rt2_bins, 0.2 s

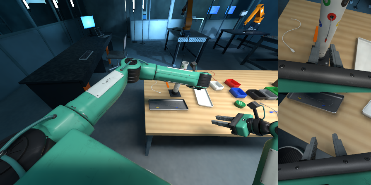R 547 -235 140, 37 63 -68, 86 -51 0, 37. L 780 -22 197, 76 35 -55, 41 -91 0, 22. Base. Camera 131 34 595, 66 31 -69, 42 -91 0

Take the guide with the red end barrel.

0 128 128 128 128 128 128 170 135 132 126 129 127 127 204 128 128 128
